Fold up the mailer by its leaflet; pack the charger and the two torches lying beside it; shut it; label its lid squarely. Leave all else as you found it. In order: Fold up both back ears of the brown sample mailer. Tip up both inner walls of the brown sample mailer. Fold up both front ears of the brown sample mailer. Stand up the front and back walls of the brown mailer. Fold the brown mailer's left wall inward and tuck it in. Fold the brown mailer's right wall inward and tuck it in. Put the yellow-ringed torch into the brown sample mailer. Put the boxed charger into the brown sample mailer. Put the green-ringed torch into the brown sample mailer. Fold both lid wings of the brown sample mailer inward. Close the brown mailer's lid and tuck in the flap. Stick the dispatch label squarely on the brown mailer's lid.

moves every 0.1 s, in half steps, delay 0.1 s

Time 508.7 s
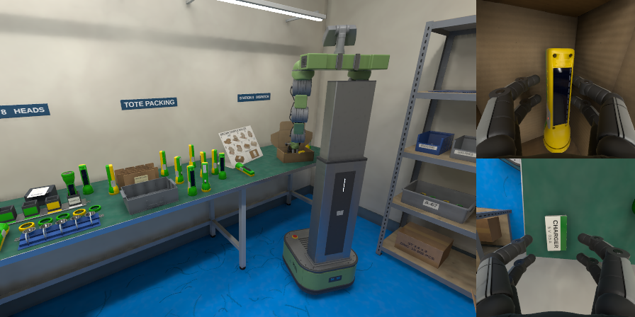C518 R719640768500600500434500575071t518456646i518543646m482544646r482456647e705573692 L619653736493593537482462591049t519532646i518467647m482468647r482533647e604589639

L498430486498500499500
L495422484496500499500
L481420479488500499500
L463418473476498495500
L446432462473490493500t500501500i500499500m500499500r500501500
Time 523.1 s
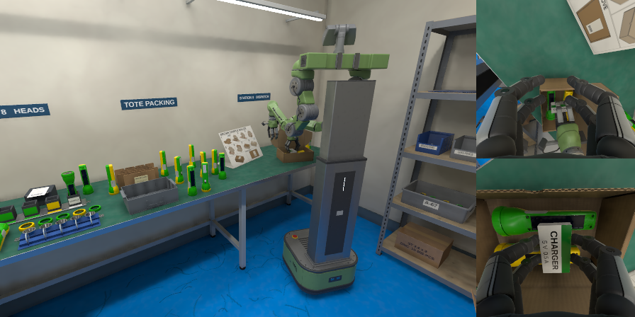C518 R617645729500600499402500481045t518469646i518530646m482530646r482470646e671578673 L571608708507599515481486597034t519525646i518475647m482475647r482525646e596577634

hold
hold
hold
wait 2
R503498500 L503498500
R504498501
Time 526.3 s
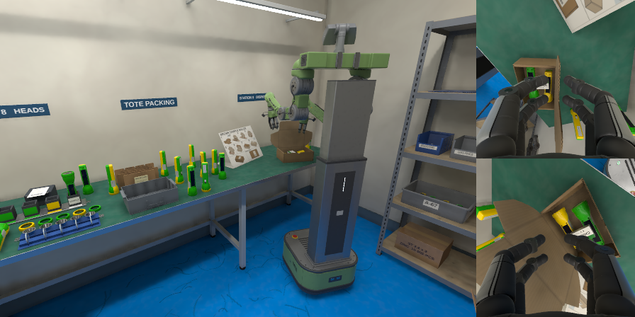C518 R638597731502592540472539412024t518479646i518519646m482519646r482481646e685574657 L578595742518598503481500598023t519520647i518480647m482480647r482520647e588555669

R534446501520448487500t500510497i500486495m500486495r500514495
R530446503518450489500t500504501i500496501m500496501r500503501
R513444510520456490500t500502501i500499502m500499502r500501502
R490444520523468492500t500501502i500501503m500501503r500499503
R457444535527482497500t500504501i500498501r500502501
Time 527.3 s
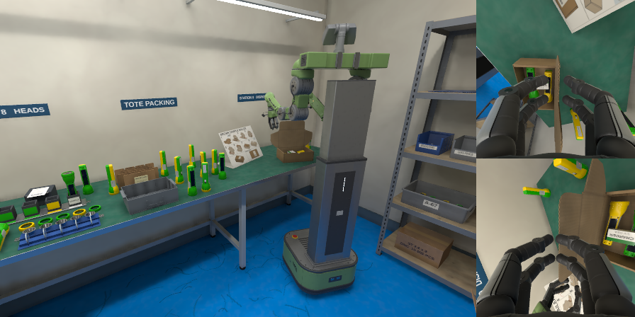C518 R625572751488571569514570430000t518491645i518506645m482507645r482493645e678572664 L578595742517598503481500598023t519520647i518480647m482480647r482520647e588555669

R487500545t500499501i500504501m500503501r500497501
R496502515i500503501r500498501
hold
hold
hold
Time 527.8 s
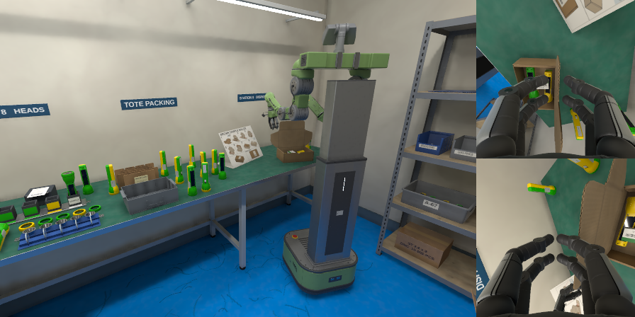C518 R623572757487571569514570430004t518490646i518510646m482509646r482490646e675571667 L578595742517598503481500598023t519520647i518480647m482480647r482520647e588555668

hold
hold
Re498508503 L504534505t500498500i500502500m500502500r500498500
L507568508t500496498i500506498m500506498r500494498
L508582509500502500500t500498500i500502500m500502500r500498500
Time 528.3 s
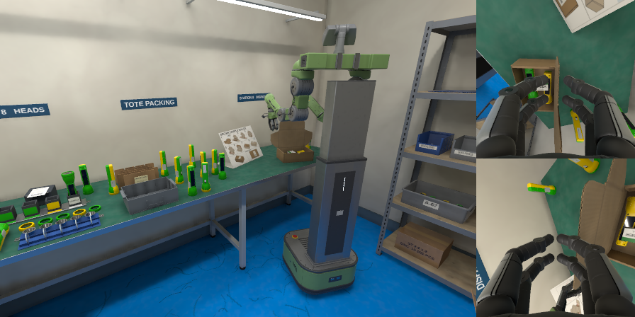C518 R623573757487571569514570430004t518490646i518510646m482509646r482490647e675572668 L579602743518598503481501598020t519518646i518482646m482482646r482518646e588561669

R501496498 L506572509t500497499i500504499m500505499r500496499
R504510498 L506548502t500490497i500514495m500514495r500486495
R507520500502500501500 Lt500497501i500503501m500503501r500497501
R509526502 Lt500499502i500501502m500501502r500499502
R507524500 Lt500503502i500497502m500497502r500504502
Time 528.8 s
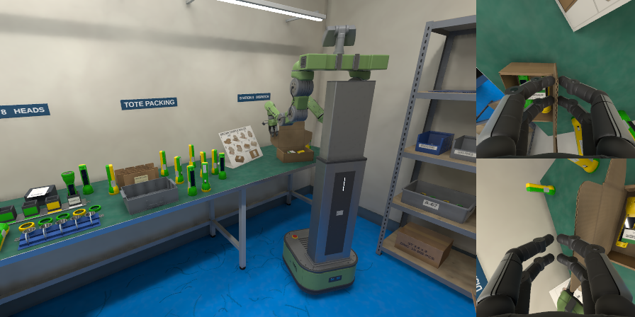C518 R624576758487571570513571431004t518490646i518510646m482509646r482490647e677573667 L580613744518598503482500598008t519513646i518489646m482489646r482511646e588565669

R506520492 L502498497t500493497i500510496m500510496r500490496
R504512485 Lt500498500i500501500m500501500r500499500
R505510476m500502501 Lt500496499i500504499m500504499r500496499
R507510470 Lt500497499i500505498m500505498r500495498
R509512464i500505502m500505502 Lt500498499i500504499m500505498r500496499
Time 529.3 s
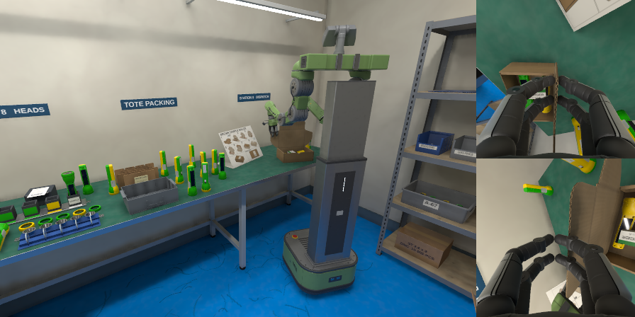C518 R625578754487570570513571431000t518490646i518506645m482506645r482490647e679575663 L580612744518598503482500598001t519509646i518492645m482491646r482508645e588566669

R508516459i500506502m500506502 L500500500i500502500m500504499r500499500
R509522454i500508503m500508503 Li500500501m500503499r500501501
R510528450 Lt499500500i500499500m500503499
R510536453i500510504m500510504 Lt500501501i500499500r500502501
R507542460i500512505m500512505 Li500498500m500503499r500502501
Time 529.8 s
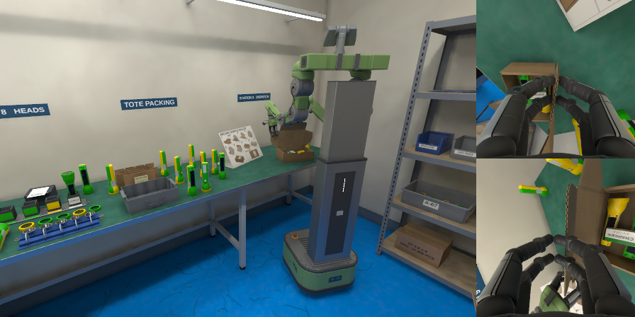C518 R627582742486570570513571431000t518490646i518505644m482505645r482490647e685578655 L580612744518598503482500598002t518510646i518492646m482489646r482508645e588566669

R505544469i500512505m500512505 Li500499500
R505544476i500511504m500511504 Lm500501500r500502500
R504546481m500508502 Lt500501500i500498501m500499501r500503501
R504544485
R503530490i500503500m500503500
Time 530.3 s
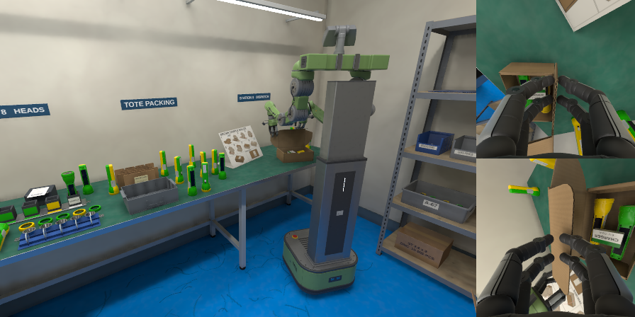C518 R628593736487571570513571431009t518490646i518515649m482515649r482490647e692582649 L580613744518598503482500598005t519511646i518490646m482489647r482511647e588566669

Ri500501500m500501500
hold
R501500498i500499500m500499500
R501518496
R502542491500502500500i500498499m500498499 L500498500m500501499
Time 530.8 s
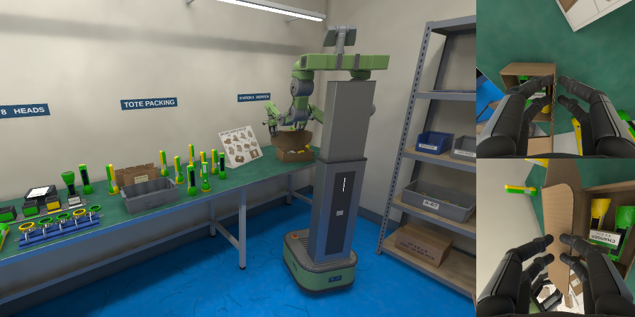C518 R628596735487571570513571431007t518490646i518513648m482513648r482490647e693582649 L580613744517598503482500598006t519511646i518489647m482488647r482511647e588566669

R502558494496502499500i500499499
R499560504491500498500m500500499
R498552516485500496500i500502501m500502501 Lm500503499
R496546522482500497500
R495536526482500497500 Lm500504499
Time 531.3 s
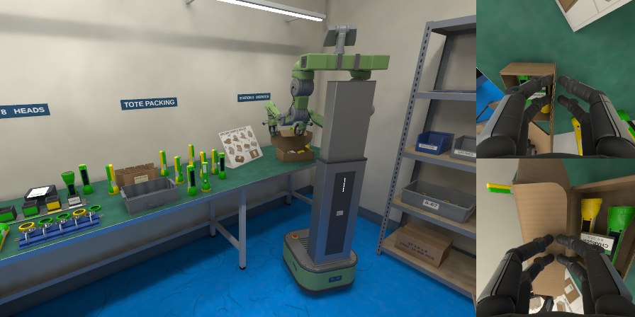C518 R628609737489577563514564424004t518490646i518510647m482510646r482490646e691584650 L579612744517598503482500598007t519511646i518488647m482488647r482511647e588565669

R497530528484500498500i500501500 Lm500501500
R499518519488500499500i500499500m500499500
R501506506496500499500
Rt500499501i500499500
R501500498
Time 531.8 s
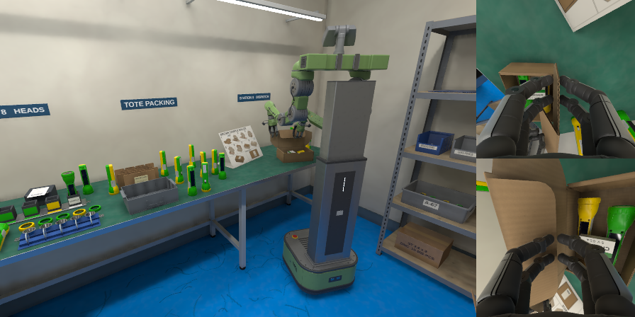C518 R627613741490582556515557419004t518491646i518510647m482510647r482490646e687583654 L579613744517598503482500598007t519511646i518488647m482489647r482512647e588565669

hold
Lr500499499
Ri500498500m500498500r500501500 Lt500501500i500499500m500498500r500500499
R518500476496500499500t500504501i500494500m500494500r500505500 Lt500503500i500497500m500497500r500502499
R538498441491500498500 Lt500501500i500499500m500498500r500501500
R555496429488500499500t500504500r500505500 Lt500505500i500495500m500495500r500505500
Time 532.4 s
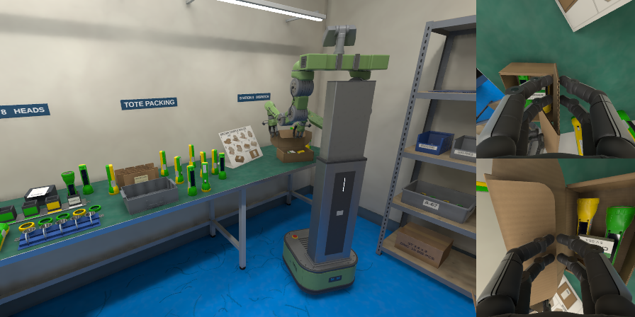C518 R630614738490583555515555418000t518493647i518507647m482507647r482492647e691583651 L579613744518598503482500598010t519513647i518487647m482487647r482513646e588565669

R566494434486500499500t500508496i500487494m500487494r500512495
R576494462482500497500t500516491i500477487m500477487r500522488 L473498493500500510500
R586496494479500495500t500523486i500466478m500467478r500532479 L434500488497500520500t500499500i500499500m500499500r500500501
R594498515476500495500t500525484i500463474m500464474r500535475 L418502489495500524500t500499500i500501500m500501500r500499500
R596496521476500495500t500523485i500465475m500466476r500534476 L426504492496500522500r500499500
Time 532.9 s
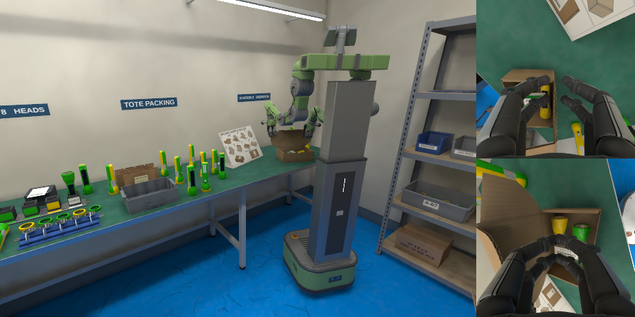C518 R650613728492591541516542411000t518496646i518505647m482505646r482495646e698581644 L570613742508600502482500598017t519516647i518483647m482483647r482517647e586564669

R595496526478502496500t500517490i500474484m500474484r500525485 L451506499498500513500t500499499i500502499m500502499r500498499
R596496529478502496500t500509495i500483491m500484491r500515492 L480502507t500494498i500509497m500508497r500491497
R585498543478500493500t500502498i500494497m500494497r500505497 L499500512500500503500t500497500i500504500m500503500r500497500
R571500562478500493500t500500499i500497498m500497498r500502498 L503504512t500497501i500503501m500503501r500497501
R556502576479500495500m500497498 L504504515t500498501i500502501m500501501r500498501
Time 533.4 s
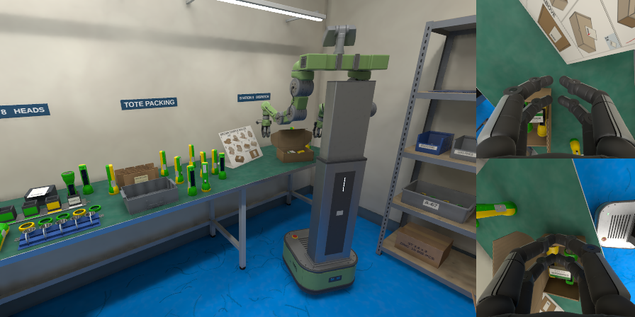C518 R673613737496598520518521404000t518494646i518506647m482505647r482494646e694576656 L561614744500600500482500598007t519512646i518489646m482488646r482511646e585563672

R542504584481500496500r500503498 L501504516t500496501i500504501m500504501r500496501
R522502584484500495500 L499502512t500496500i500505500m500504500r500495500
R500502580488500496500 L500500503t500495500i500505500m500505500r500495500
R486504576490500497500m500497498 Li500502500r500497500
R478504573491502498500 Lt500492497i500512495m500511495r500489495
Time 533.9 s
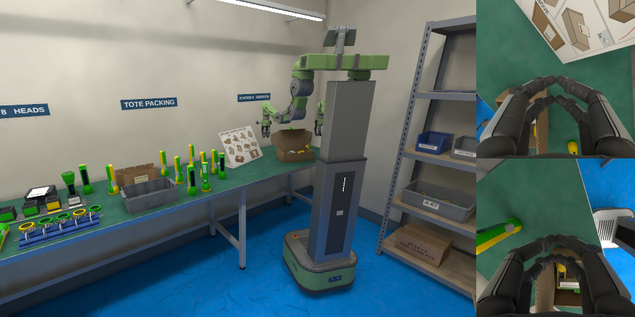C518 R680614757499600505518505402000t518493646i518506646m482506646r482493646e692569679 L561615748500600500482500598000t519508647i518493647m482492647r482507647e584563674

R482500551 Lt500483491i500525486m500524487r500476487
R492498521501500498500 Li500524487m500522488
R497500500 Lt500492496i500513494m500512495r500488494
Lt500498499i500505498m500504499r500497499
Lt500498499i500504498m500503498r500497498
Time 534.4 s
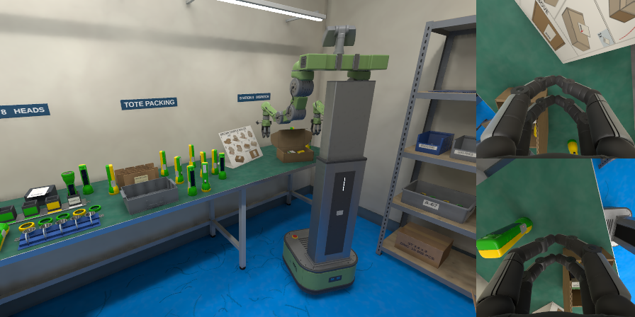C518 R677615768500600500518500402000t518493646i518506646m482506646r482493646e689564692 L561615747500600500482500598000t519506646i518495647m482494646r482505646e585563674

R500498497500500500500 Lt500498499
Lt500498498
R500500500 Lr500496498
Li500504498
hold
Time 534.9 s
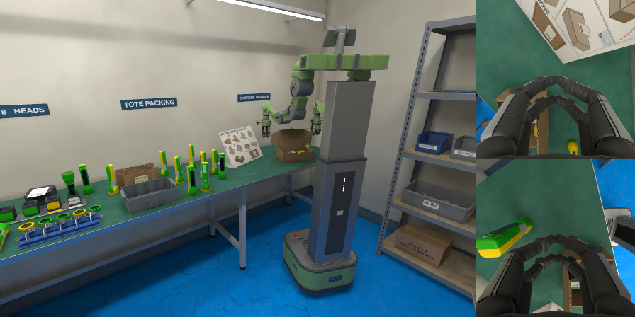C518 R677615768500600500518500402000t518493646i518506646m482506646r482493646e689564692 L561615747500600500482500598000t519507646i518495646m482493646r482506646e585563674

hold
hold
hold
R501498496 L500498497
Lr500497498
R500498497
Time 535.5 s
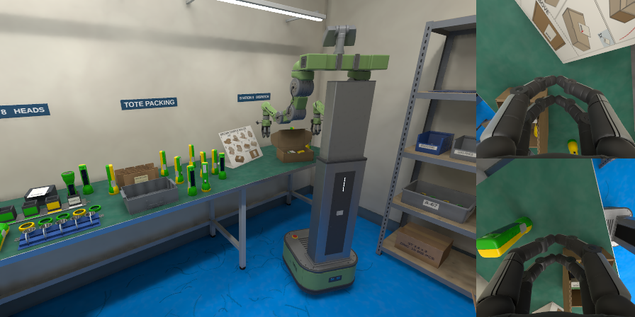C518 R677615768500600500518500402000t518493646i518506646m482506646r482493646e689564692 L561615747500600500482500598000t519507646i518495646m482493646r482506646e585563674

hold
Lm500503499
R496498495 L504498495
R487498490 L516498492
R481498486 L525498486500502500500
R486496475 L525498476i500503498
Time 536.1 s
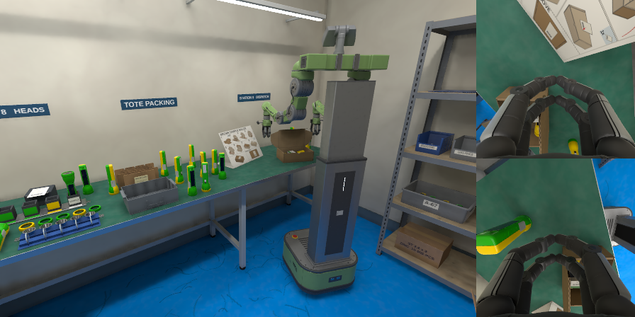C518 R675615766500600500518500402000t518493646i518506646m482506646r482493646e688565691 L564615746500600500483500598000t519507646i518495646m482493646r482506646e586564672

R494494468t500502499 L518498469t500498499
R499496464 L517496468
R497496463 L518496469
R493496462 L521496468
R489498462t500501499i500497499r500503499 L525496469i500503499r500497499
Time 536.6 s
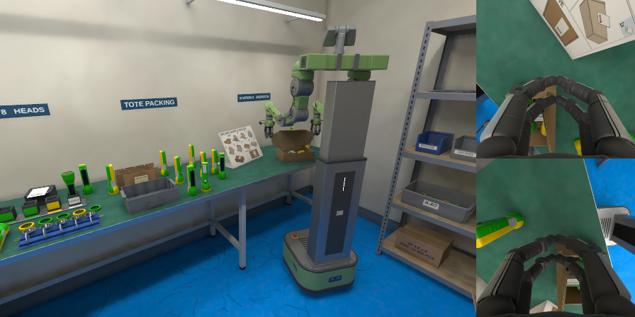C518 R674614759500600501518500402000t518493646i518506646m482506646r482493646e689567685 L567614739499600500483500599000t519507646i518494646m482493646r482506646e588566666

R485496464t500499499i500501499m500500499r500500499 L526496472t500501500i500500499m500500499r500499500
R482496467t500494500i500507500m500507500r500494500 L528496476t500505500i500494500m500495500r500505500
R478496469499502502500t500490501i500512501m500511501r500490501 L530496480498496499500t500509501i500490501m500491501r500509501
R476496475499504502500t500492501i500509501 L532498484t500506501i500492502m500493501r500507501
R477498478500506500500t500493500i500508500m500510501r500492501 L530498487500496500500t500507501i500492501m500490501r500508501
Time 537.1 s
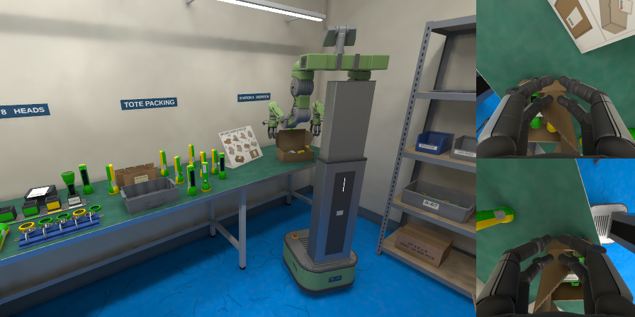C518 R669614750500600500517500401015t518484646i518515647m482515646r482485646e688569677 L575614732500600500481500598012t519515647i518486647m482487647r482513646e592569659

R476496482500506500500t500495500i500506500m500509501r500494501 L529496491500494500500t500504500
R475498487t500495500i500506500m500509500r500495500 L530498497t500506500i500493500m500490500r500507500
R472498491496500499500t500496500i500505500m500508500r500495500 L530498503497500498500t500503500i500496500m500493500r500504500
R468498493488500499500t500495500i500505500m500509500r500494500 L531498505488500496500t500506500i500493500m500490500r500507500
R468498493481500499500t500497500m500507500r500496500 L530496507482500497500
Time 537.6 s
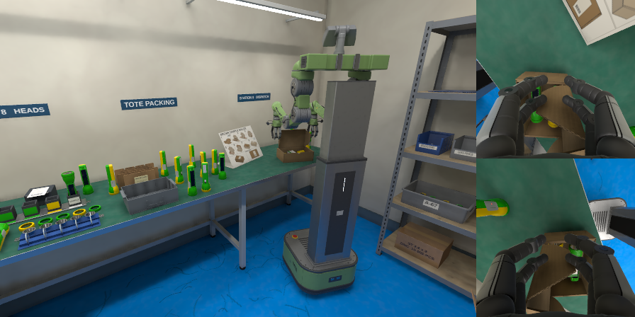C518 R662614747501600496514496401031t518477646i518523647m482526647r482477647e686568678 L583614732501600496479504598027t519522647i518479647m482476647r482521647e595568660

R478496493486500499500 L524496505487500498500t500503500i500497500r500503500
R488494493491500498500m500502500 L516496499491500498500r500501500
R492494491493500500500i500499500m500499500 L512496494492500497500m500499499
R492494491494500501500i500499500r500501500 L513496492m500500499
Rm500498500 L512496497497502498500m500501500
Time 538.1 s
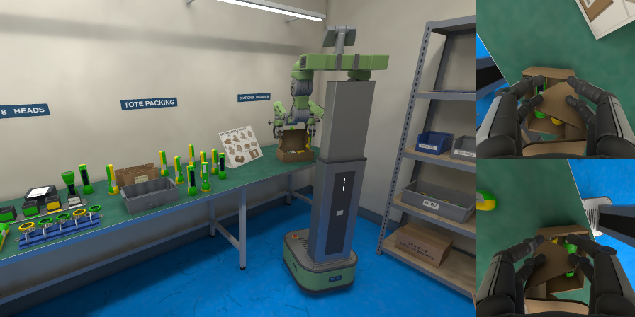C518 R658613746502599487513487402034t518475646i518524647m482528647r482474647e683564682 L586613732502599487478513597033t519525647i518475647m482471646r482526647e595564665

R494498495499498502500m500497500 L511498498498502499500m500502500
Rm500497500 Lm500502500
Rm500497500 Lm500503500r500498499
R494498491m500497499r500503499 L510500493m500503500r500497499
R497502478m500497499r500504499 L513504480m500503500
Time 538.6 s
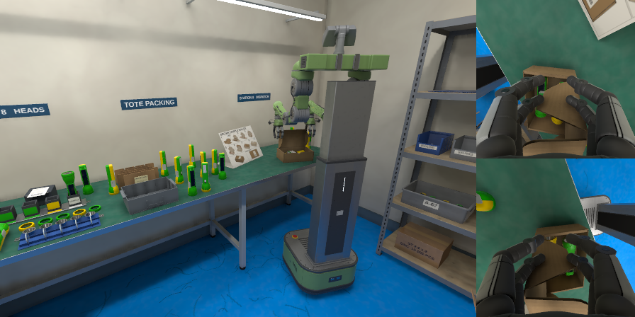C518 R658613745502599486512486402033t518475646i518524647m482526647r482474647e683564682 L587613732502599486477514596033t519525647i518475647m482473646r482526647e595564665

R500508463 L515508466m500503500
R501510451m500498500 L516512455r500496499
R502514447r500504499 L517516450m500502500
R503520450 L516520452
R502524454r500505499e504512481 L516524455e507504460
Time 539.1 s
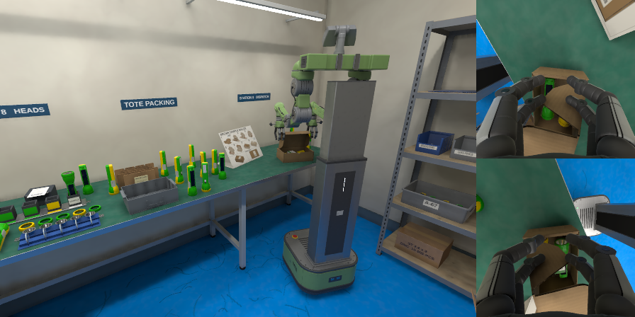C518 R660616735501599487512487402033t518475646i518524647m482523646r482474647e687568672 L589616722503599488477513597033t519525647i518475647m482477646r482526646e597568654

R501526456m500501500r500505499 L517526458m500499501r500496500
R501530456r500505499 L515530459
R501536456500496500500 L515536459500504500500m500499500
R500538460502496501500 L515538464503506500500r500496499
R499542464504496501500 L515542466506506499500
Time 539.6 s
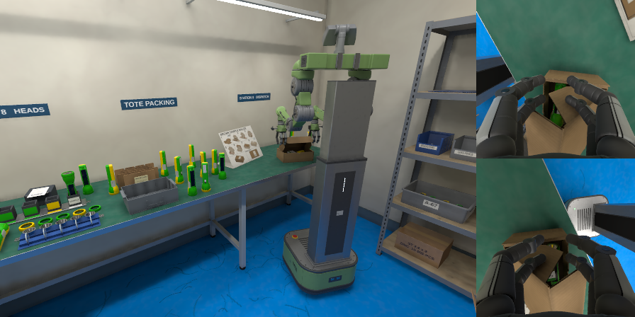C518 R662624725501599489512488401033t518475646i518524647m482525646r482475646e690574662 L590624712502599489477511597033t519525647i518475647m482475647r482525647e598572643

R498538469506496502500 L513540472504504501500
R495522479 L512524484r500496499
R494508491500494500500 L509508494500504500500
Rr500506499
hold
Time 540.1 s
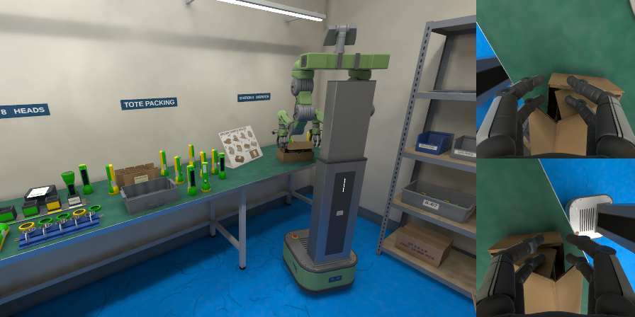C518 R662629721501600492512492401033t518475646i518524647m482524646r482475646e692577656 L591629708502600492477508597033t519525647i518475647m482476647r482524647e599575637

hold
R516484505502496501500i500501500m500501501r500504500 L479490492503506500500
R536464515504494501500t500497501i500504500m500504501r500501500 L451476489504506501500
R532438524506494499500t500497500m500504500r500497500 L441452489506506502500r500499500
R513418527507496500500m500502500r500495500 L450434490506504502500r500502501
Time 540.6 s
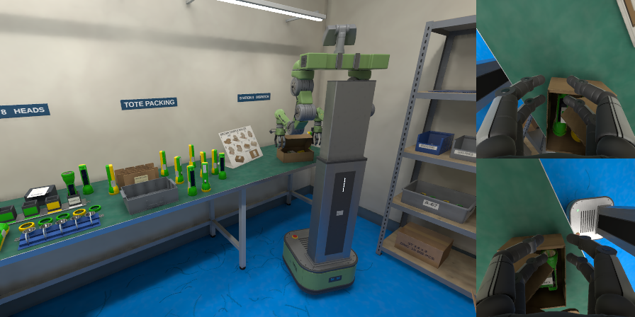C518 R667624724500600494514494401037t518474647i518526647m482527647r482478646e693576656 L584625707502600494479506598033t519525647i518475647m482476647r482521646e598575636

R501410528507496500500t500496500i500504500m500504500r500492500 L457426491506504502500r500503501
R497410528506496499500t500498500i500502500m500502500r500495500 L457426491
R492416524t500495500i500505500m500505500r500493500 L456426492503502502500
R479430519503498500500t500498500i500502500m500502500r500497500 L460432493503502502500
R448456506498498499500t500495500i500505500m500505500r500495500 L476458495503502502500
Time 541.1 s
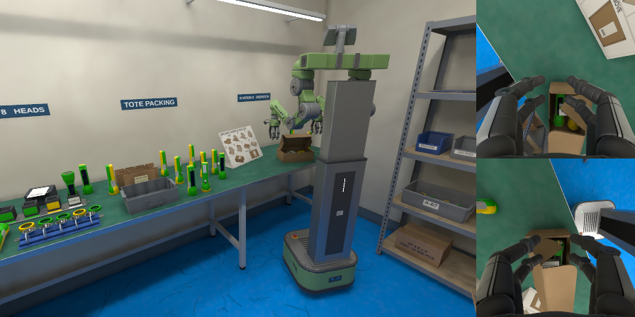C518 R665599732500600499517499402048t518468646i518532647m482532647r482468646e690562664 L571604705500600499482501598033t519525647i518475647m482476647r482524647e596564636

R421484496493498500500t500498500i500503500m500503500r500498500e470466527 L492484497e499496502
R406498490491500498500t500496500i500505500m500505500r500495500 L500498497
R404502489491500498500i500503500m500503500r500497500
R411512489493500500500t500496500i500504500m500504500r500496500
R423522493492502501500
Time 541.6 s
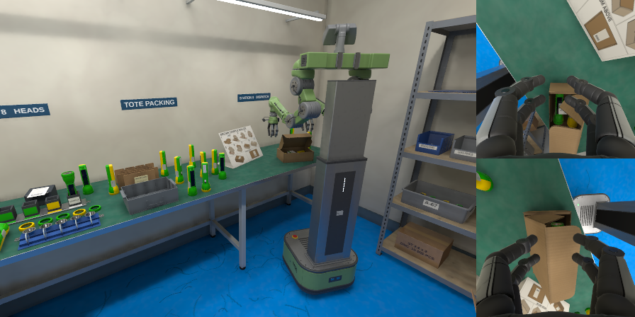C518 R641598730502600491518491402057t518463646i518536647m482537647r482464646e680556672 L570602705500600500482500598033t519525647i518475647m482476647r482524647e596563636

R451542496492502501500
R477554501493500500500
R494540501
R500514500500500503500
hold
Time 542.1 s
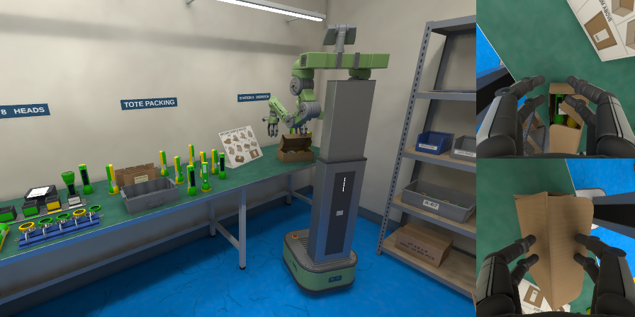C518 R634607730503599486518486403061t518462646i518538647m482539647r482462646e675561676 L570602705500600500482500598033t519525647i518475647m482476647r482524647e596563636

hold
hold
hold
hold
hold
hold
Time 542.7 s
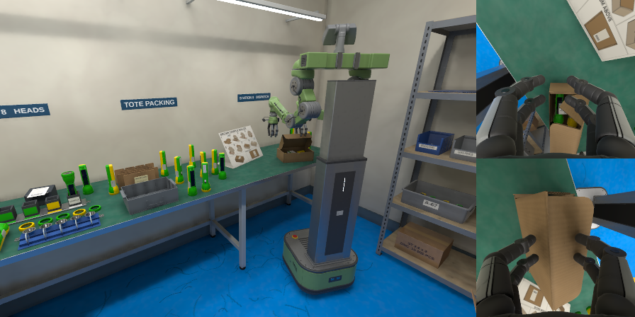C518 R634608730502599486518486403061t518462646i518539647m482539647r482462646e676561676 L570602705500600500482500598033t519525647i518475647m482476647r482524647e596563636

R503500500
L503500500
hold
hold
L501498498
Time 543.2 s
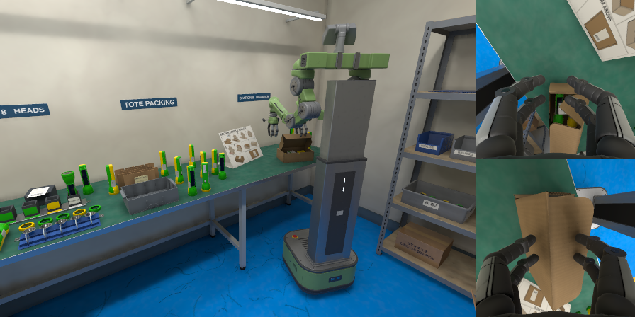C518 R634608730502599486518486403061t518462646i518539647m482539647r482462646e676561676 L570603705500600500482500598033t519525647i518475647m482476647r482524647e596564636

R502502494503500500500
R508524476516500502500i500499499
R514546458529500504500i500499500
R514548458535500506500
R511542468535500506500
R506540482535500506500
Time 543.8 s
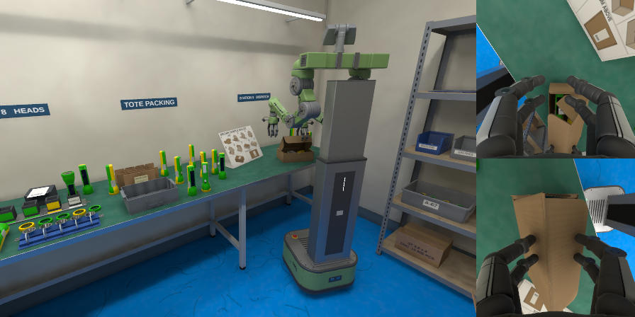C518 R636616724499600508518508402061t518462646i518538647m482539647r482462646e685576660 L570602705500600500482500598033t519525647i518475647m482476647r482524647e596563636

R503540490532500507500
R502540494532500507500m500499499
R502540494531500505500
R502536494524500505500
R502534494516500505500i500501500
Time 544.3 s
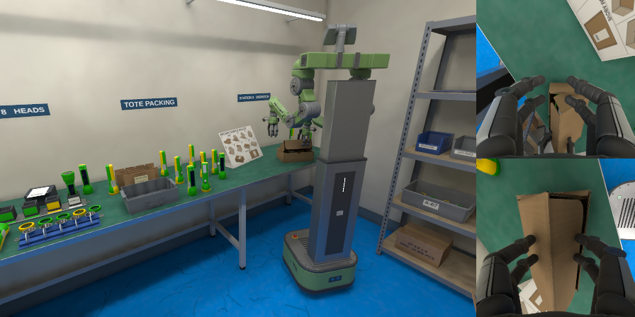C518 R637626722494593536516536408061t518461646i518538647m482538646r482462646e696584647 L570602705500600500482500598033t519525647i518475647m482476647r482524647e596563636

R501530496504500501500
R501526498491500498500m500500501
R502522497476500495500
R503518492466500492500i500499500r500501501
R504514488463500493500t500503500i500495500m500495500r500504500
